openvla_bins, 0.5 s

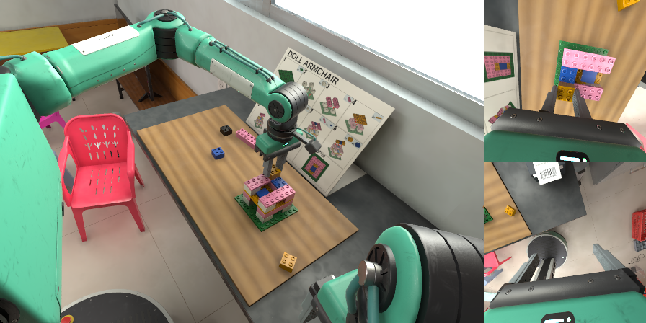R 106 229 316, -8 72 69, 39 66 -64, 110. L 82 21 764, -7 71 70, -83 34 -43, 31. Base. Camera 642, 8 -72 -69

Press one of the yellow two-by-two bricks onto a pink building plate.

129 128 128 128 128 128 255 129 122 123 128 129 128 106 128 128 128
